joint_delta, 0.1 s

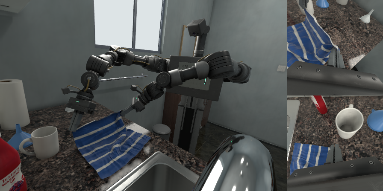R joints 103 31 -120 61 -46 5 -56, 775 -360 89, 52 4 -85, 5 -100 -1, 2. L joints 101 -17 -115 80 -25 -17 -53, 535 -280 87, 38 -66 -65, -87 -50 0, 2. Torso joints 743. Camera 1088 99 396, -86 -41 -29, -45 89 7

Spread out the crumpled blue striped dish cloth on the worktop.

R482512492489493509504498 L429490512475535455423498 T499
